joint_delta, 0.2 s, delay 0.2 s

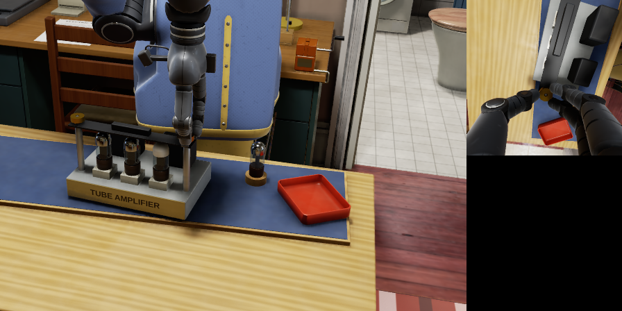R joints 146 16 -128 107 -55 45 3, 684 -21 191, 0 1 -100, -100 10 0, 16, tips 0 -20 176, 15 19 177, -15 18 177. Torso joints 453. Camera 1725 33 725, -87 3 -49, 1 100 5

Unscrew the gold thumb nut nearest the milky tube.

R537474443508582519054485t500512496i500490497m500492497
